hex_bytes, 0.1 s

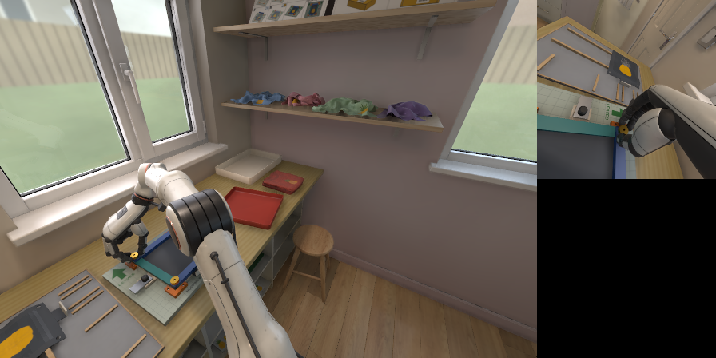R -474 587 510, -1 100 1, -78 0 -63, 16, tips 21 48 176, 33 86 178, 8 85 177, -14 61 80, -31 60 72. Base. Camera 1452, 0 49 87, 100 0 0

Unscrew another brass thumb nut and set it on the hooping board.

80280E80080181464EFDE800800800800800800800800800800800800800800800800800800
